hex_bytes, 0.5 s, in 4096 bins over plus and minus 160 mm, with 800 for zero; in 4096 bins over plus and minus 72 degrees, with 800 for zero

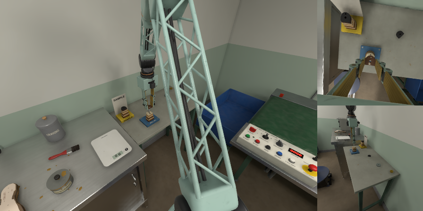R -71 618 825, 1 100 0, 75 -1 66, 42. Camera 779, 0 60 80, 100 0 0

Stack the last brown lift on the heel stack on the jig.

8027F884B800800800D16
